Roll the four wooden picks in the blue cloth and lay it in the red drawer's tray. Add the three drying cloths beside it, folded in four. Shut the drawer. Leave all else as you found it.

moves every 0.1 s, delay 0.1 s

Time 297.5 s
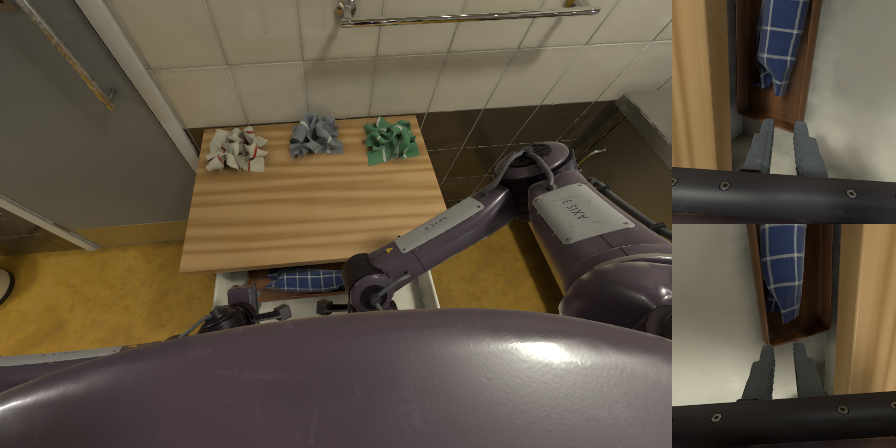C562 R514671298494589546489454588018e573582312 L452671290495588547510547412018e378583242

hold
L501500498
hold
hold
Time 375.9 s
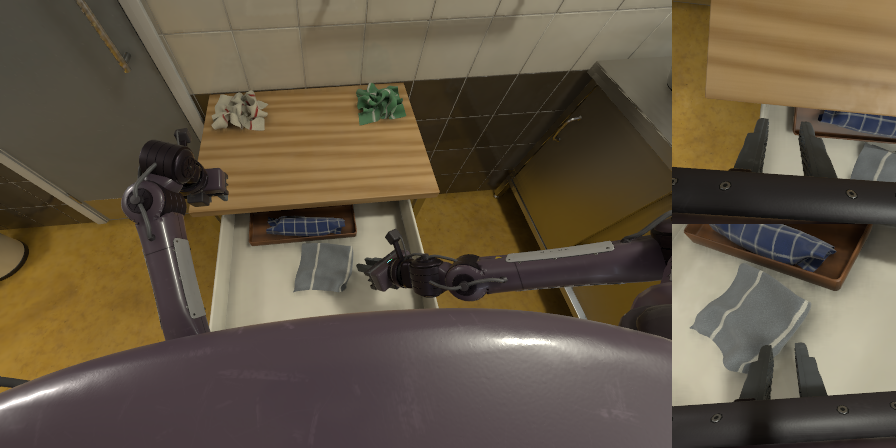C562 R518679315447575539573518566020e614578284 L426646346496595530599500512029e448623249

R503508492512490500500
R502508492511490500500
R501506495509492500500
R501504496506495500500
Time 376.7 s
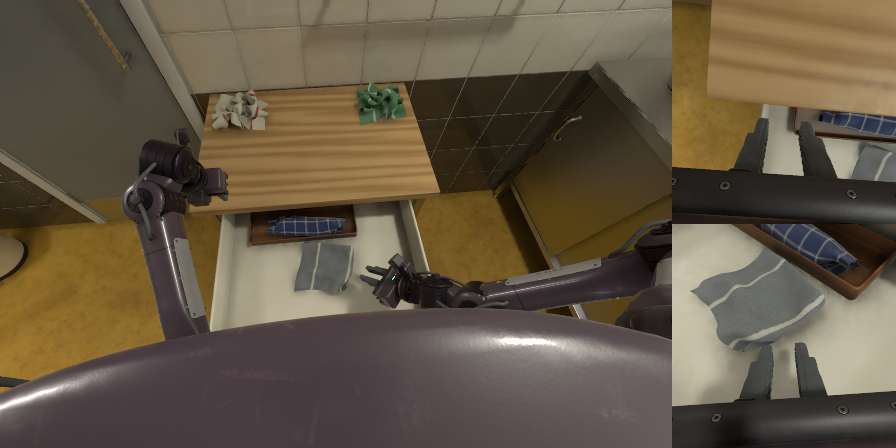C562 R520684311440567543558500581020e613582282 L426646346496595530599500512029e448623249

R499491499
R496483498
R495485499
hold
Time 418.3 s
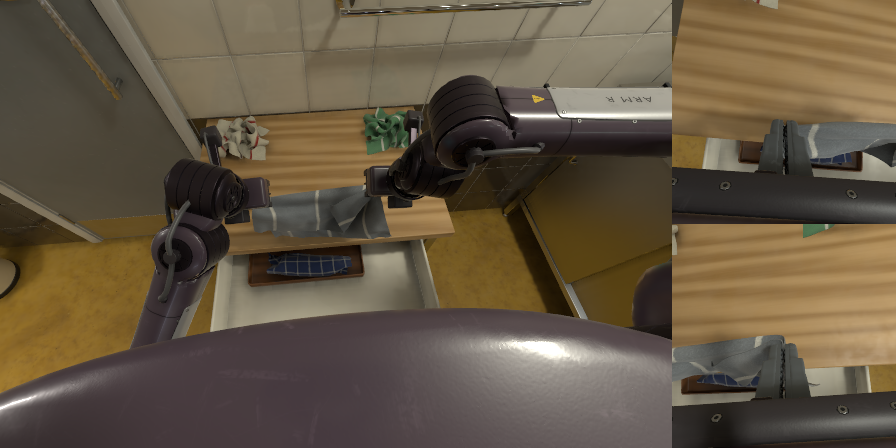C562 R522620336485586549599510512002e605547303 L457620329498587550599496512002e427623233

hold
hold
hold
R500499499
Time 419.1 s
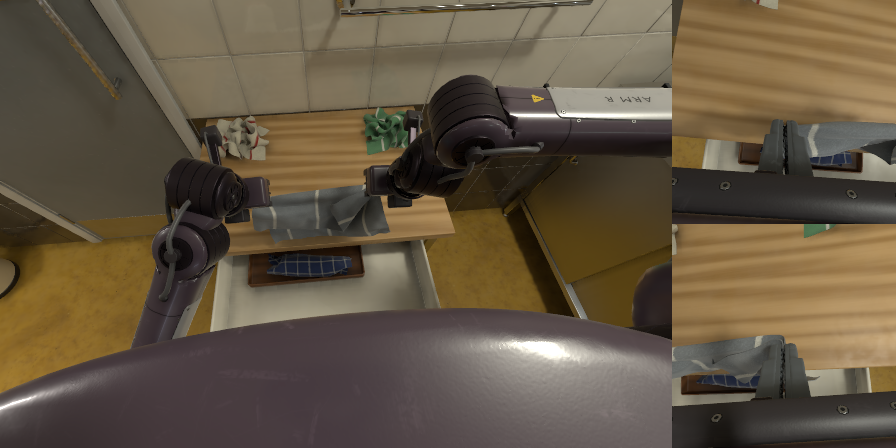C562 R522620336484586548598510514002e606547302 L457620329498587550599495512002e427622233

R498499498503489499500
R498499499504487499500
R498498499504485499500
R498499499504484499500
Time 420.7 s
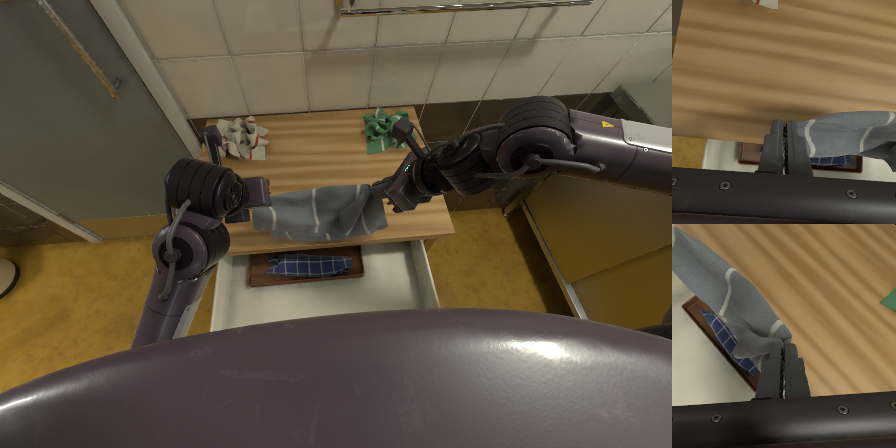C562 R519619335451579536552493585002e622550281 L457620329498587550599496512002e427623233

hold
hold
hold
hold
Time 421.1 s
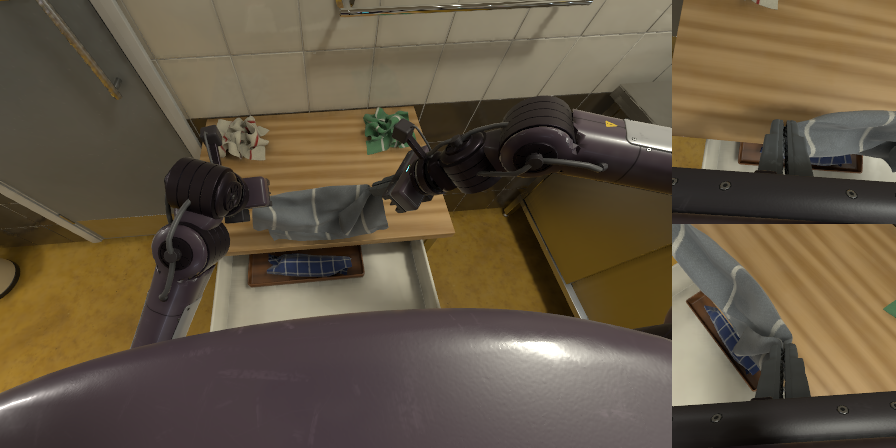C562 R519619335450579535549493587002e622551281 L457620329498587550599496512002e427623233

hold
R500501500500501500500 L499501500
R500504501499504500500 L499504501
R500507503497507501500 L499506502499500499500
R501509505496508501500 L499508503
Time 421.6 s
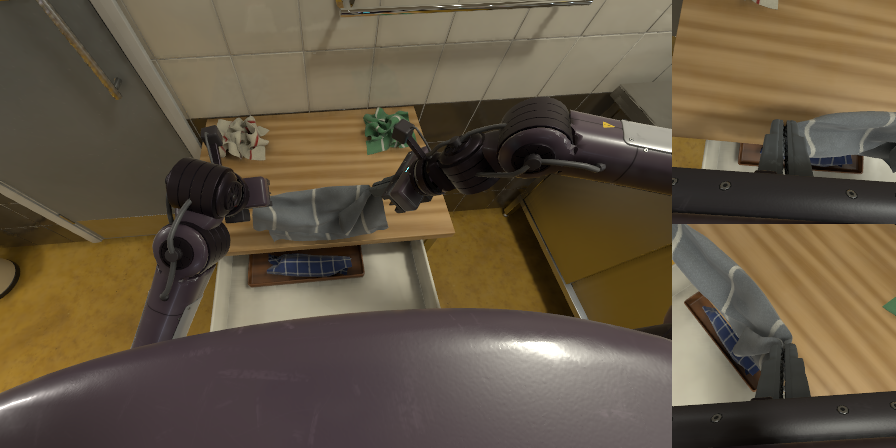C562 R519621336451579536553494585002e621551283 L457622329498587549599496512002e428623233

R501510506495510502500 L499509505499501500500
R500511507495511502500 L498510507499501500500
R500511509495510501500 L498511508499500499500
R500512510495509501500 L498512509
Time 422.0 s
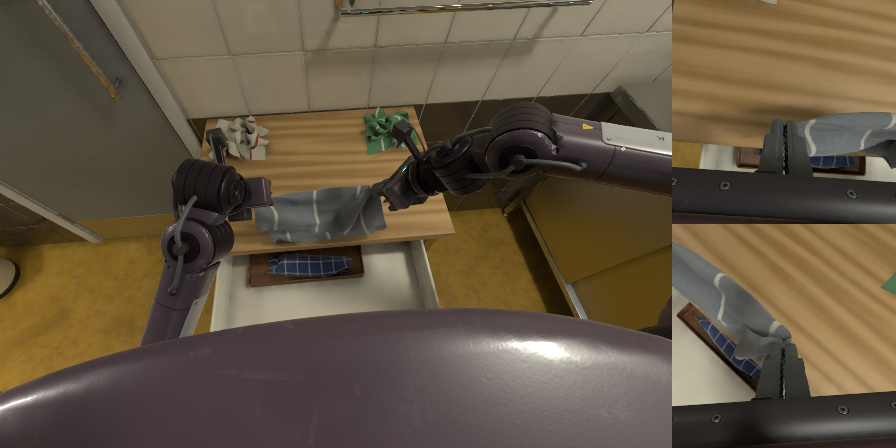C562 R520626339455581537565502576002e619553286 L457626332499588548599495511002e431623233

R500512512496508500500 L498511511499500500500
R499511514496507500500 L498510514498500500500
R498511516496507500500 L498511515
R498511517497507500500 L498512517499500500500
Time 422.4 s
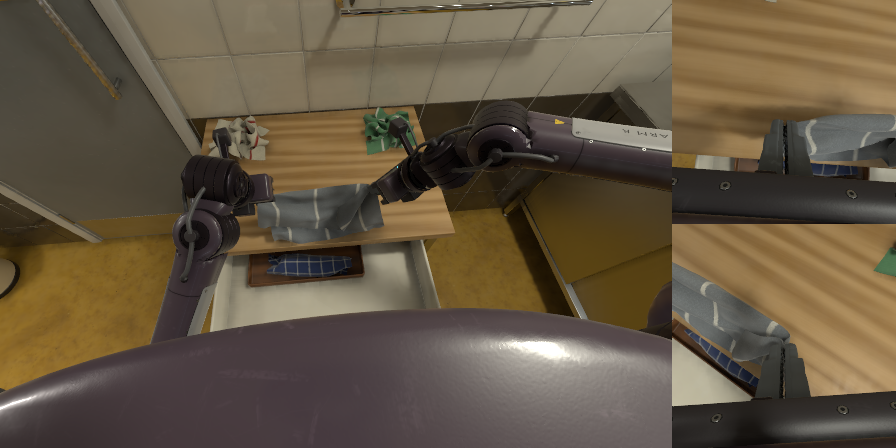C562 R520631345459583537574507567002e615554292 L456631338500589545599495512002e435624236

R498511517497507500500e487502515 L497512517
R498511518496507500500e486501516 L497511518499500500500
R498511518496507500500e485504515 L497512517
R498512518497507500500e486503514 L498511518499500499500
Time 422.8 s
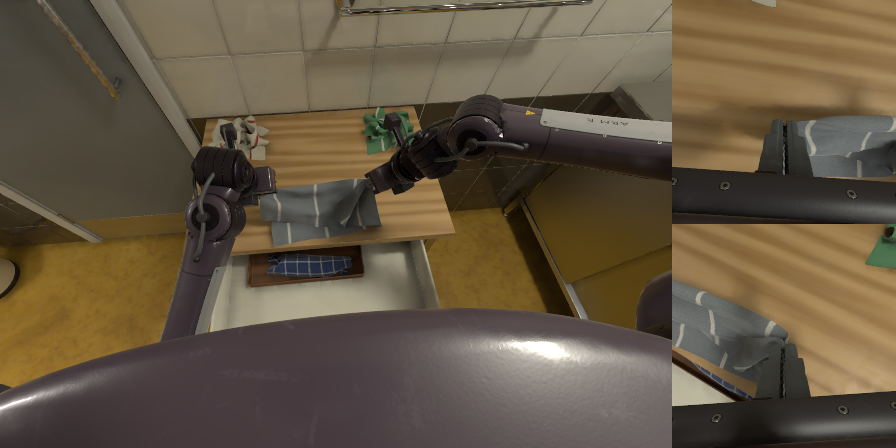C562 R519637354463586536581511558002e609556298 L455637347499590543599495512002e439624242

R498512518497507500500e486506513 L498512517
R498512517497506500500e484507513 L498512517499500500500
R498513517497506500500 L497513517498500500500
R498512518497507500500 L497513517
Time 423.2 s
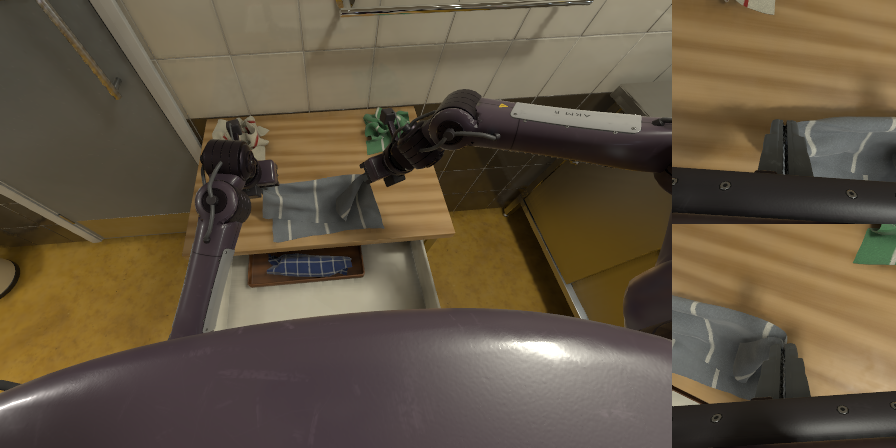C562 R518643362466587535586514549002e603558303 L454643355500591541599495512002e442623248

R499512518497507500500 L497512517499500500500
R499513518497507500500 L498512517
R498513517497507500500 L498512517499500500500
R498512517498507500500 L497513517
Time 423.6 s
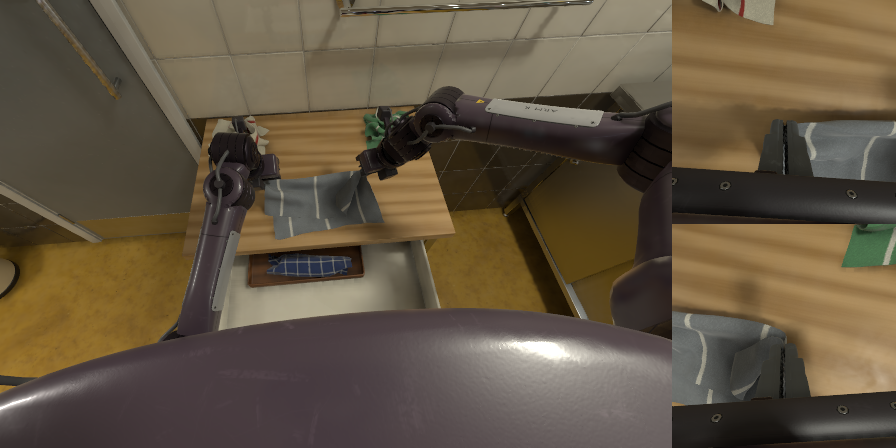C562 R518649371470589534591516539002e596561308 L453649363500592539599495512002e444621255

R498512516498506500500 L497512517499500500500
R498511516498506500500 L498512515
R498510516498506500500 L498511515499501500500
R499510515498505500500e480504509 L498511515
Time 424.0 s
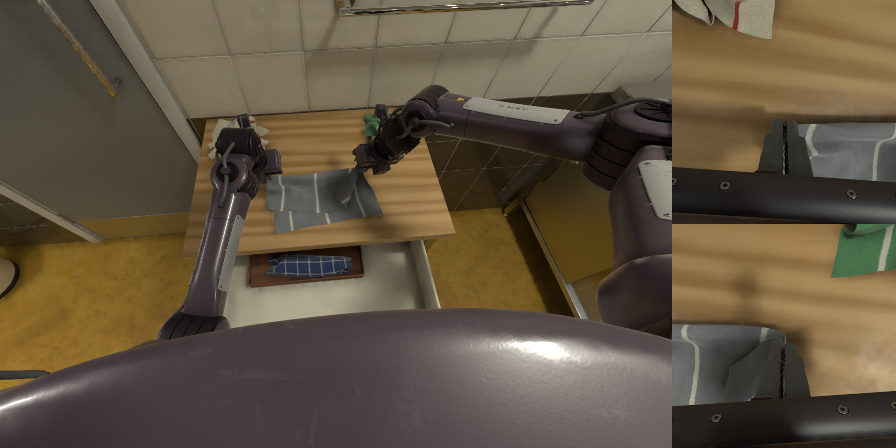C562 R517655378473590533594518529002e588565311 L452655371500593537599495512002e446618261

R499510514499505500500 L498511514499500499500
R498509514499505500500 L498511513
R498508512498505500500 L498509512499500500500
R499506511499504500500 L498507510
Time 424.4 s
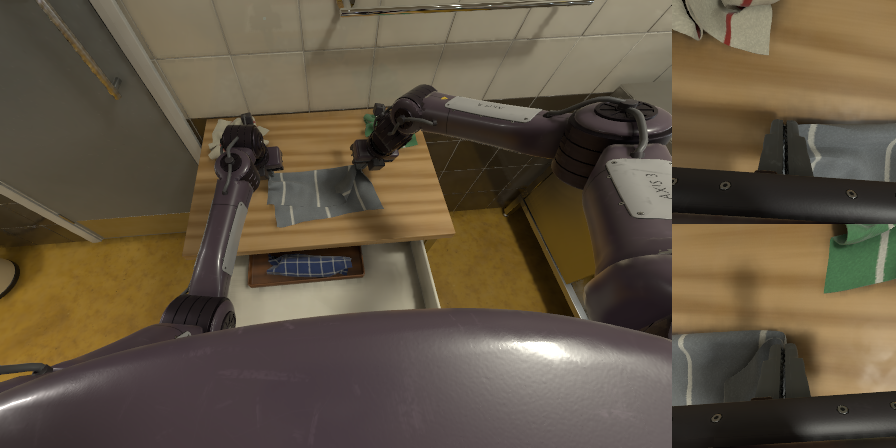C562 R516660385475591532596519521002e581567313 L452661377501593536599494511002e447615268

R499505507499503500500 L499505508
R499503504 L499504505500500500500
R500501502500502499500
hold
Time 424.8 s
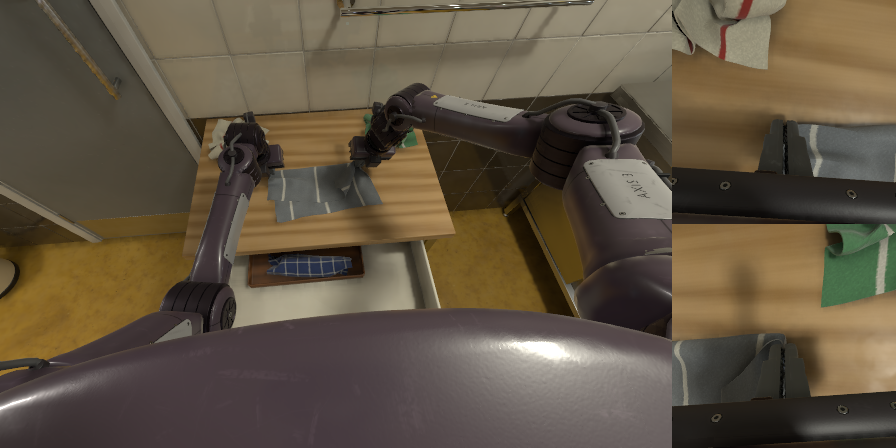C562 R516662389476592532597519517002e577568314 L451663381501594535599495511002e447613270

hold
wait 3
R500499499500500500527 L500499499500500500527
hold
hold
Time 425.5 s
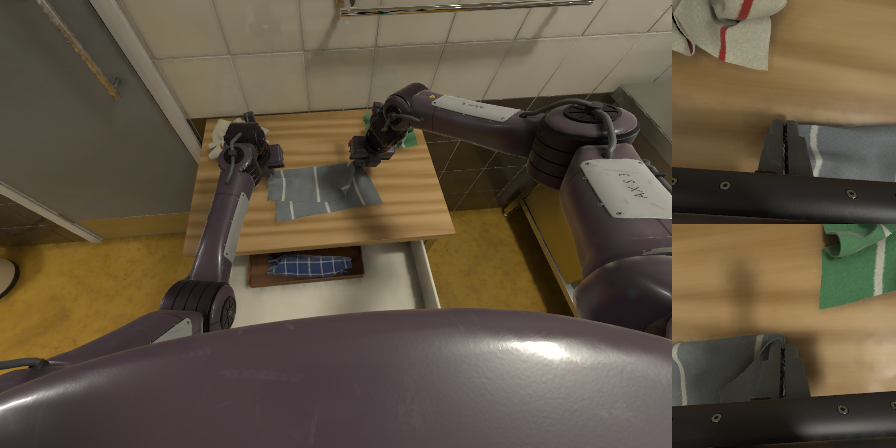C562 R516662389477592532597518516002e577568314 L451663381501594535599495511002e447613270

hold
hold
hold
hold
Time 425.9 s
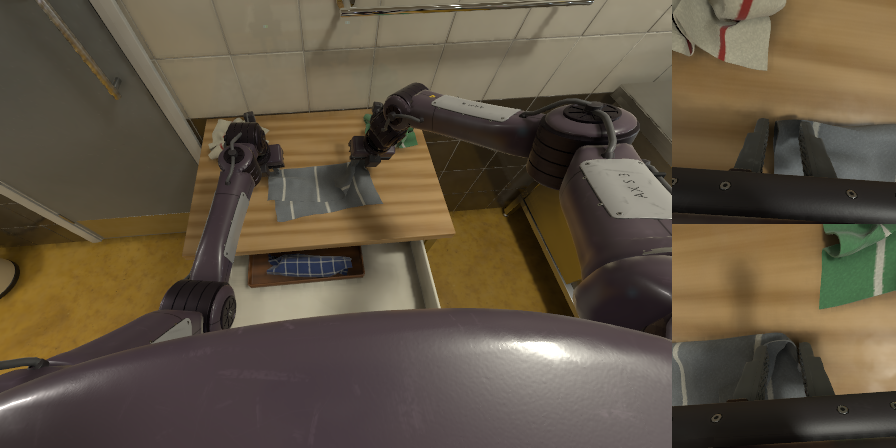C562 R516662389477592532597518516029e577568314 L451663381501594535599495511029e447613270

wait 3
R501493499 L499494499
R503486499 L499489498
R506480499 L498483497
R507478498 L498481496
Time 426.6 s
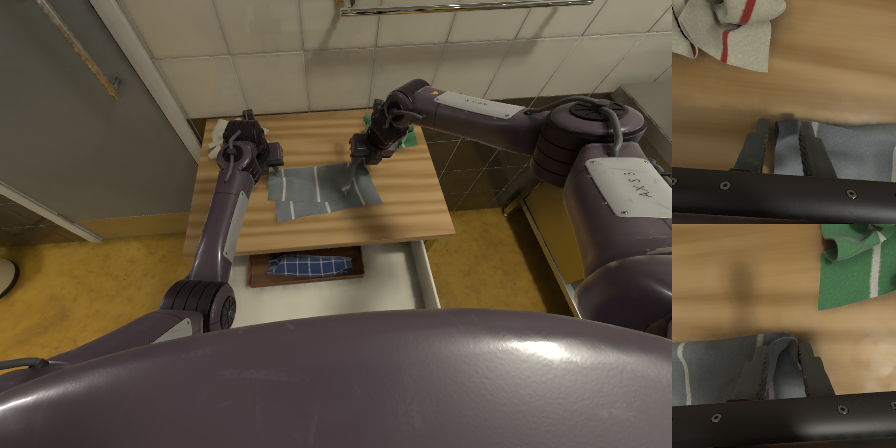C562 R517659389477592532597518516029e580566314 L451660381501594535599495511029e447613270

R506481495501499499500 L499482494500499500500
R506486491501499498500 L500487489
R507490484501499497500e511491497 L502490479501498500500
R509492477502498496500 L504492469501497500500
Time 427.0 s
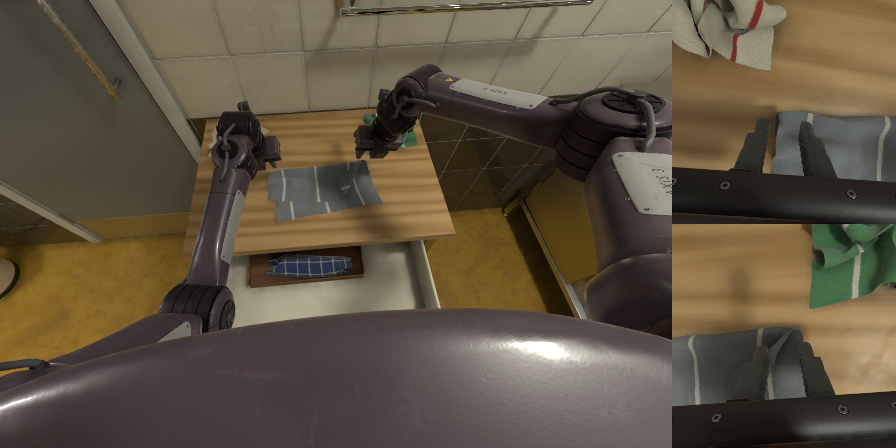C562 R520651386479592533597516517029e586562312 L451653377501594535599495512029e446616266

R510495471502498496500 L507493461501497500500
R511496470502499496500 L510494458501497499500
R511498472502499495500 L510497461501498499500
R509500475502498495500 L509500466501498500500
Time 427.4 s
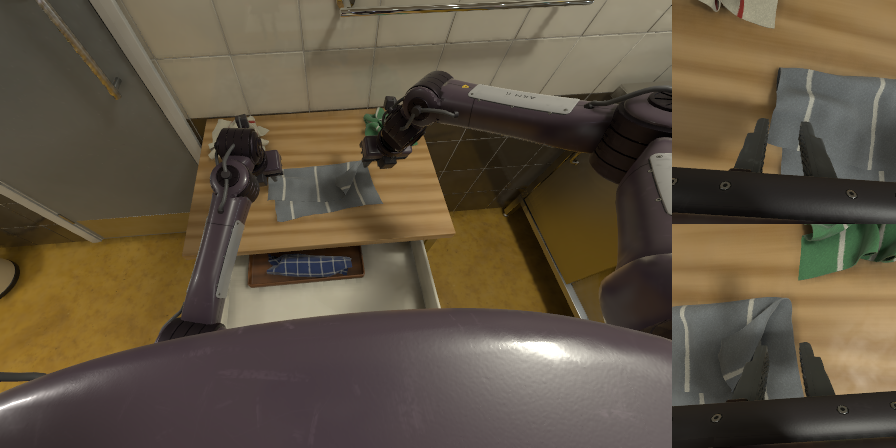C562 R525649375484592536597509520029e595560309 L455650361500593537598494517029e443622251

R507506478501497496500e506498496 L508506471500498500500
R505512480500497496500 L508510474499498500500
R504515482501497496500 L507513477
R503517484501497497500 L506515480500499500500
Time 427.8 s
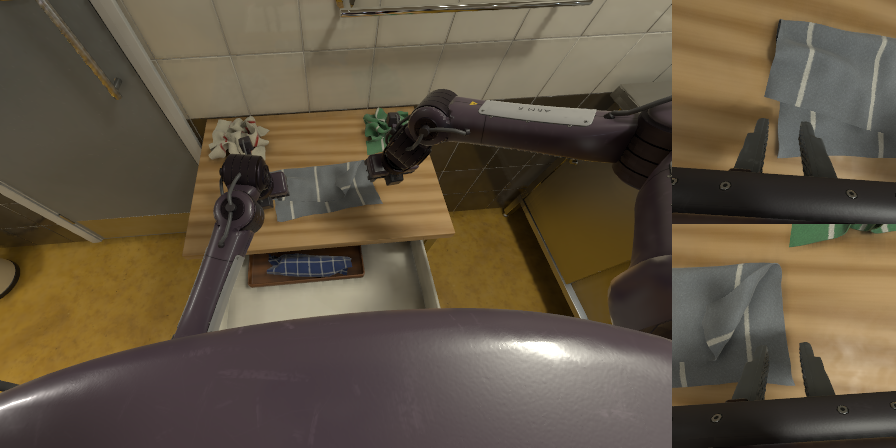C562 R528653366488592536597503525029e598561307 L459654348498593537598494520029e439624241

R502515488500498498500 L505514485500499500500
R501511491500498498500 L503510490500499500500
R500506495 L501505495
L500501498
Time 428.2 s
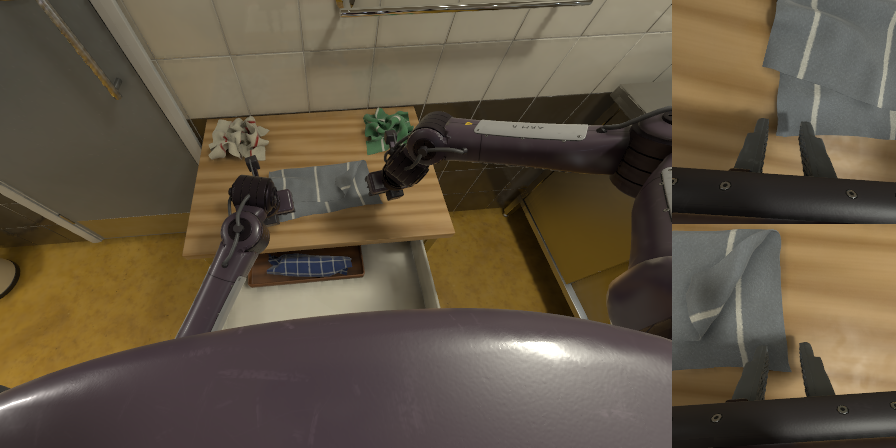C562 R529659361490592537596499528029e598563306 L461659343498593537598494521029e436624237

hold
hold
R501503498 L499504500
R502509497500501501500 L499509501
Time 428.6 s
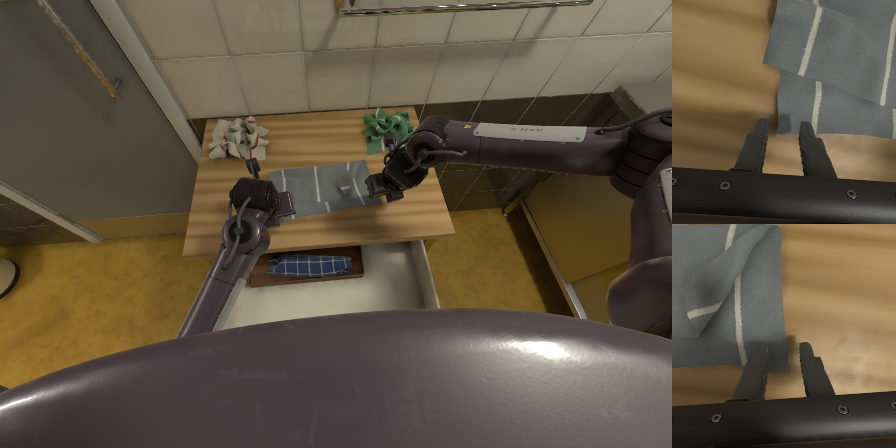C562 R529660361490592537596499528029e598563306 L461660343498593537598494521029e437624237

R502511496 L499512501
R502509497500501501500 L499511500
R501505498 L499506499
R500501498
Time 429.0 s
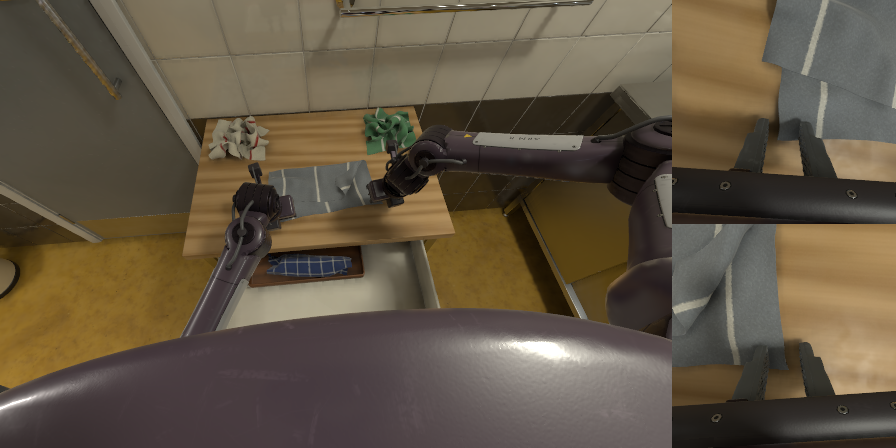C562 R530665360489592537596501526029e598565305 L461665343498593537598494521029e438624236

hold
hold
R499500499
L500500500
R499501500 L500501500
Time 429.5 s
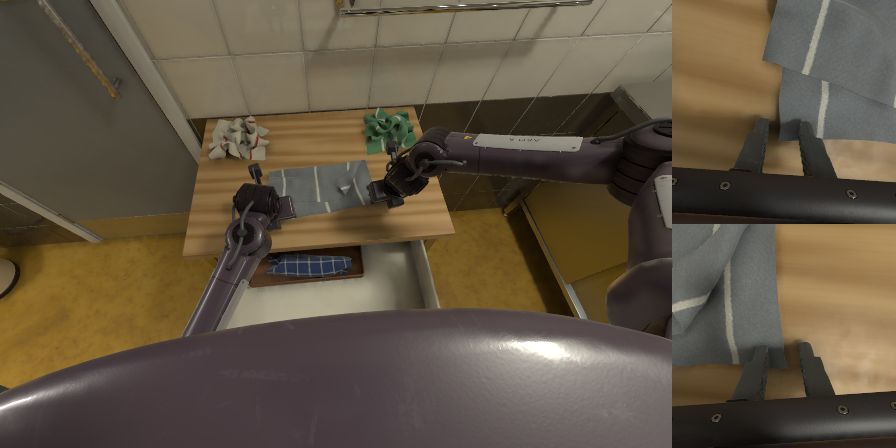C562 R530665360489592537596501527029e598565305 L461665344498593537598494521029e438624236

R499501500
R499501500 L499500499
hold
R500501499
hold
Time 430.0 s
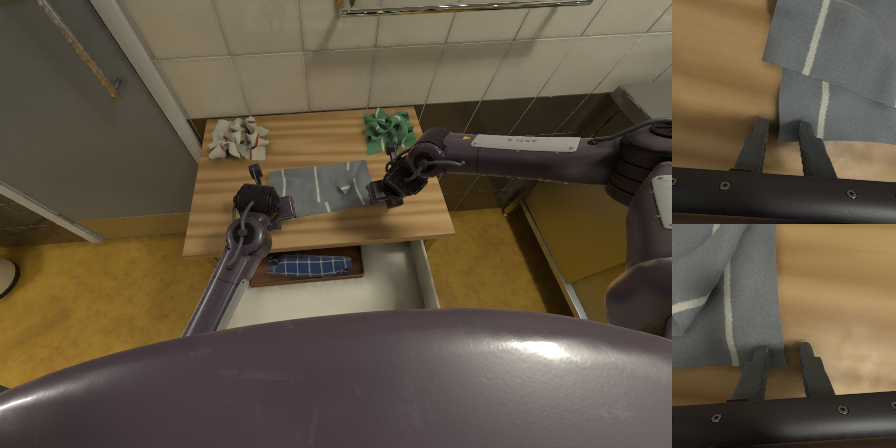C562 R530665360489592537596501527029e598566305 L461665344498593537598494521029e438624237

hold
R500501499500500500493 L500500500501500500493
hold
hold
hold
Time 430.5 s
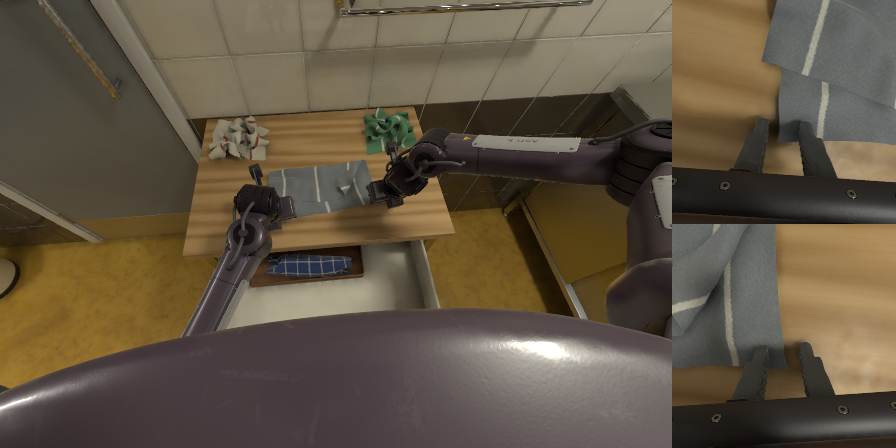C562 R530665360489592537596501527027e598566305 L461665344498593538598494521029e438624237

hold
R500501499500500499493 L499499499500500500493
hold
R501501499500500500494 L499500499500500500494
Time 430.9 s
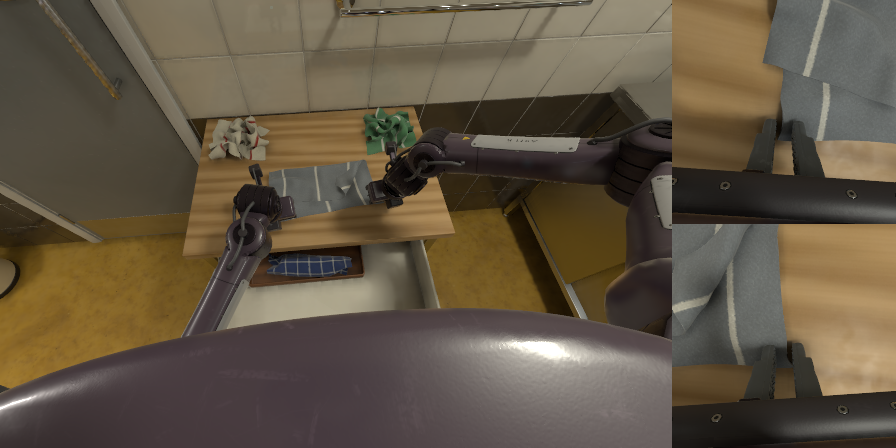C562 R530665360489592537596501527015e598566305 L461665344498593538598494521015e438624237

hold
R501502500500500499497 L500500499500500500497
hold
R502502500500500499497 L498502500499500501497
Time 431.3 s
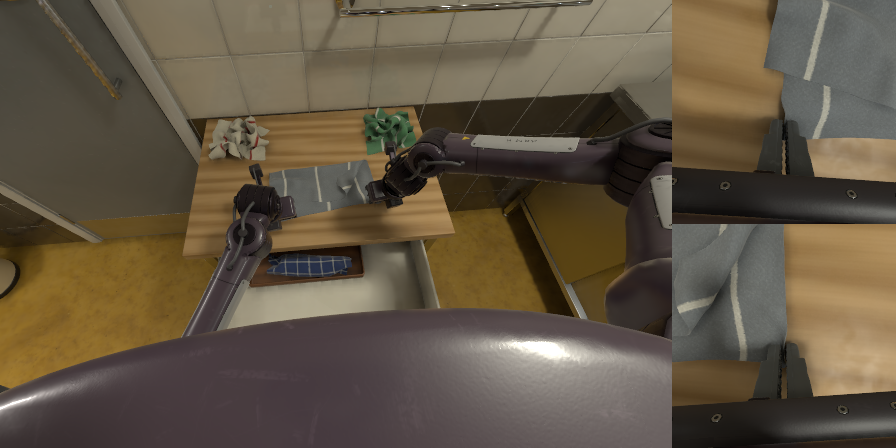C562 R529665361488592537596501527005e598566306 L461665344498592538598494521003e438624237

hold
R504503500 L497503499
R504503500500501499500 L497503499500499500500
hold
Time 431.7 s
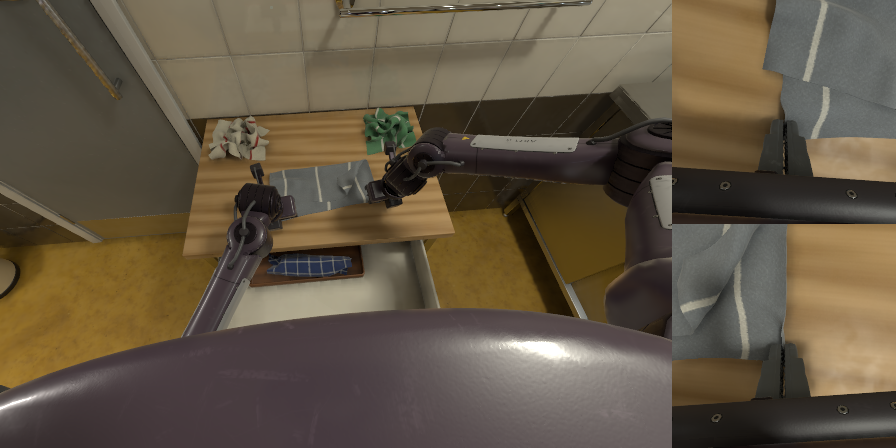C562 R529665361488592537596502528002e598566306 L461665345498592538598494521002e438624237

R503504500500501499504 L497503499499499501504
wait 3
R504503500
L497504499
hold
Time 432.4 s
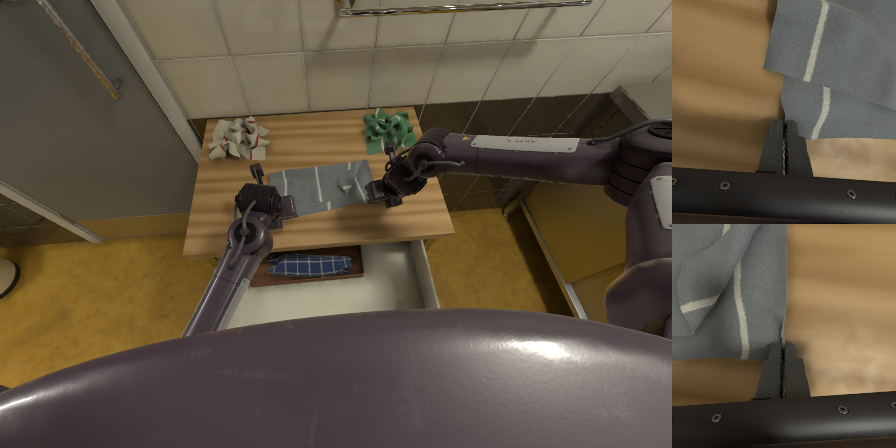C562 R529665361487592537596502528002e598566306 L461665345498593538598494521002e438624238

R504504500 L497503499
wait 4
R503500500 L497500500500500501500
R502495499 L496495501
R500488499501501499500 L496489502501501501500
R500482499 L496482502
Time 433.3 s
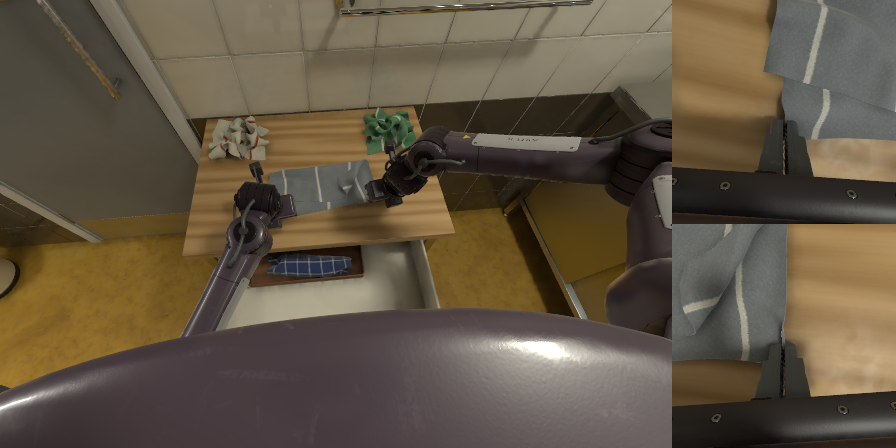C562 R529663360488592537596502527002e599565305 L461663345498592538598494520002e437624237

R499478498501501500500 L496478501501501501500
R498476498502501500500 L497476501502501502500
R498474498503501500500 L497474502503501502500
R497473498504501500500 L497473502504502502500
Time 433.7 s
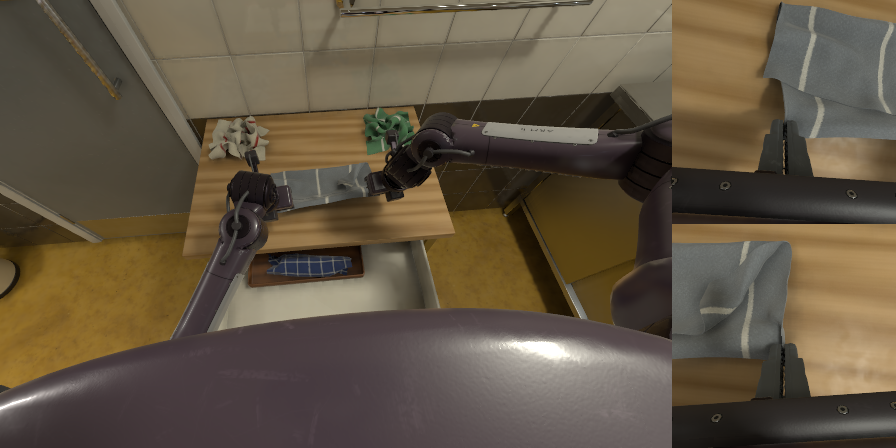C562 R528653360487591540596502527002e601562304 L460653346497591541598496518002e435624240

R496471497505502501500e504488499 L497471501504502502500
R496470495505502501500 L498470500505501502500
R497469494506501501500 L498469500506502502500
R497469493506501501500 L497468500506502502500
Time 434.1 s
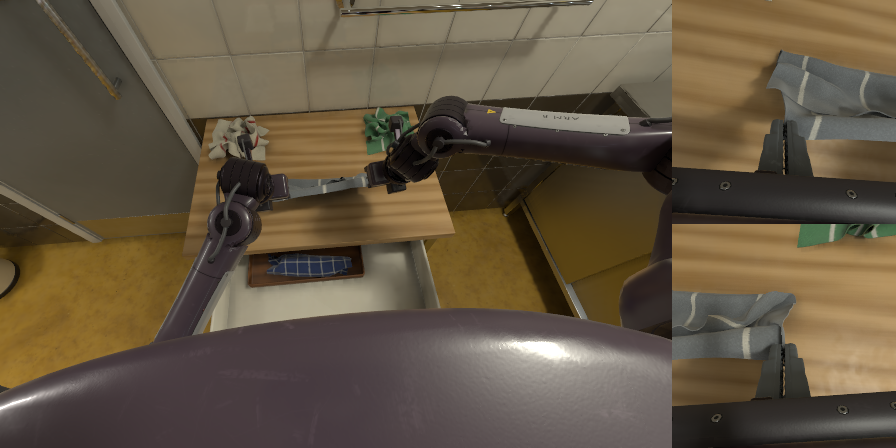C562 R526640358487587547597502525002e604557302 L459640347495588548599498515002e429622242

R497468493506502501500 L497468500506502502500
R497468493506502501500 L497468500506502502500
R497467494506501501500 L497468500506501502500
R497468495506501500500e500487501 L497468500506501502500
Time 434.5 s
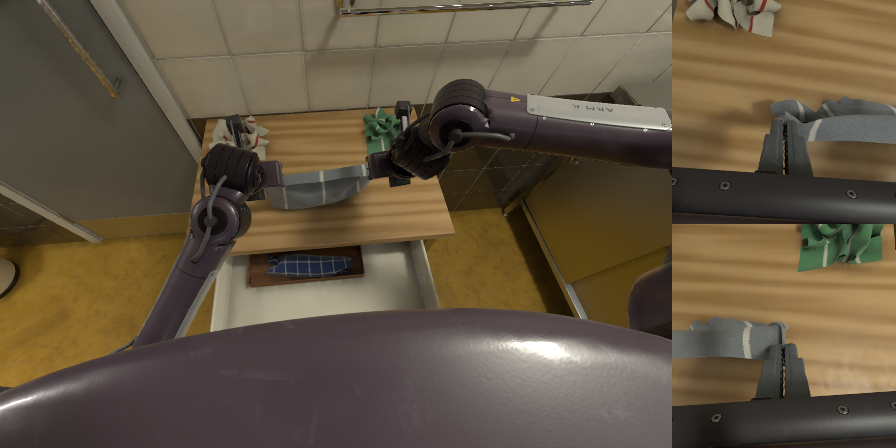C562 R525626355486582555597501523002e607553300 L458625347493583556599500512002e424621245

R497469496506501500500 L497468499506501502500
R497469496505501500500 L498469499506501501500
R498469496506501501500 L498469498506500500500
R498469496506501501500 L498469497506500500500
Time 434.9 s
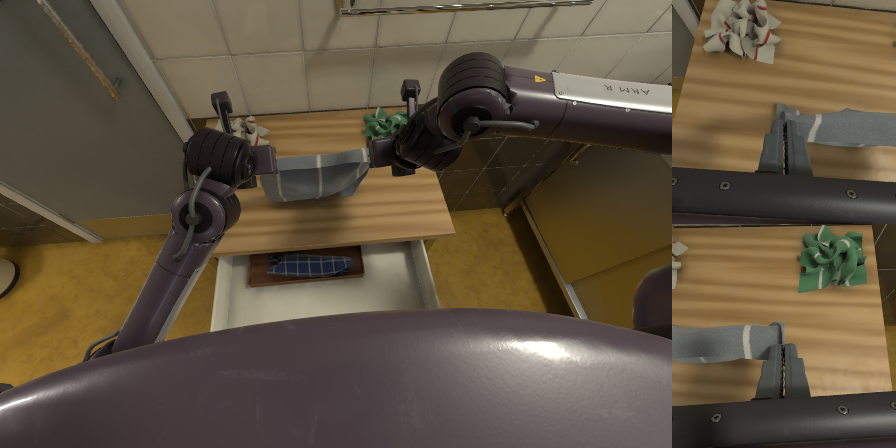C562 R524612354486577563598500521002e607548300 L457612347493577563599500511002e420619248

R498469496506501500500 L499469497506500501500
R498469497506501500500 L499469497506500501500
R498469497506501500500e497483501 L498469497506500500500
R497469497506500500500e498476499 L498469496506500500500
